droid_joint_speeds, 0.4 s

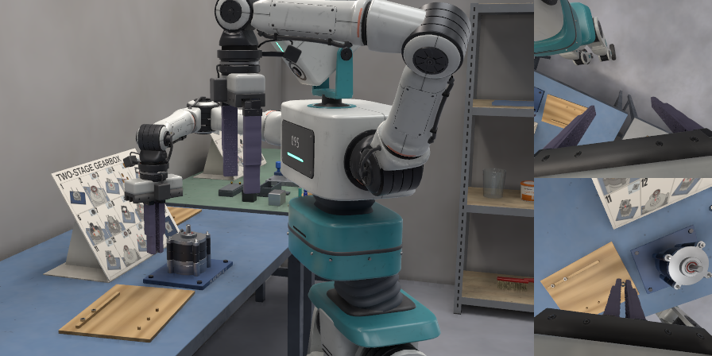R joints 96 54 -97 115 -88 86 126, 414 -231 962, 1 0 -100, -91 -42 -1, 9. L joints -6 135 35 107 -40 95 -143, 337 284 1225, 0 0 -100, 0 100 0, 128. Torso joints 394. Base. Camera 610 1371 1450, -27 -94 -20, -96 28 0

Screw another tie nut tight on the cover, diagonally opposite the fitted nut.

[0.19, 0.72, 0.06, 0.70, 0.13, 0.19, -0.63, 1.00, 0.00, 0.00, 0.00, -0.01, 0.00, 0.00, 0.00, 0.00, -0.002, 0.000, 0.000, 0.000]
